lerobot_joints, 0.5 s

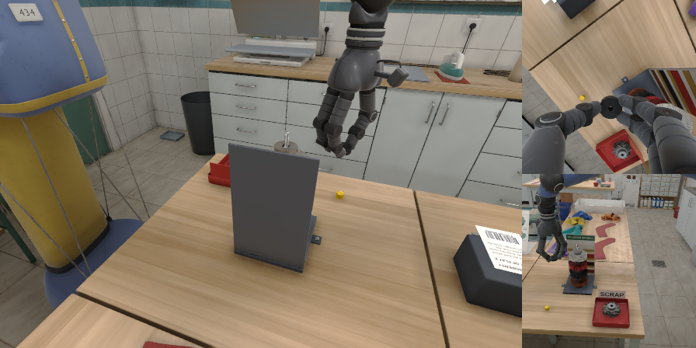R joints 112 14 -136 60 -65 37 -91, 1009 -209 220, 0 -1 -100, -69 -73 1, 25, tips 0 -24 176, 15 24 178, -15 23 177. Torso joints 700. Camera 951 -726 460, -18 82 -54, 98 22 1
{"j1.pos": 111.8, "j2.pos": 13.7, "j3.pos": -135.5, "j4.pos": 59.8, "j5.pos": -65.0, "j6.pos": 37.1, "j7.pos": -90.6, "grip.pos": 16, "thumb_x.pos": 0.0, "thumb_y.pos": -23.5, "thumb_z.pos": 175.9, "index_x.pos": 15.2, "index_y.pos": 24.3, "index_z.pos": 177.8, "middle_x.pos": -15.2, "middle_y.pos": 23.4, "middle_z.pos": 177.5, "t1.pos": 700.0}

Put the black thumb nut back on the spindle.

{"j1.pos": 120.1, "j2.pos": 20.9, "j3.pos": -133.7, "j4.pos": 73.5, "j5.pos": -67.7, "j6.pos": 35.5, "j7.pos": -137.0, "grip.pos": 7, "thumb_x.pos": 0.0, "thumb_y.pos": -6.3, "thumb_z.pos": 169.5, "index_x.pos": 15.2, "index_y.pos": 9.4, "index_z.pos": 173.2, "middle_x.pos": -15.2, "middle_y.pos": 10.2, "middle_z.pos": 173.2, "t1.pos": 698.6}
